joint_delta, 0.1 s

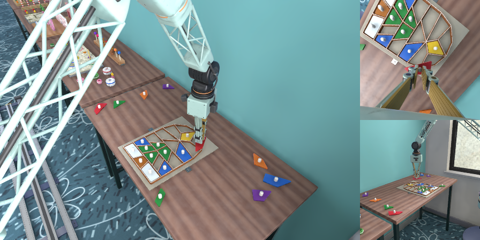R joints -14 46 100 -1 34 -102, 804 188 95, 0 -1 -100, 89 45 0, 13. Torso joints 154. Base. Camera 277 -363 863, 45 60 -66, 80 -60 0

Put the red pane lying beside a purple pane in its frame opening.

R465504490518504375498
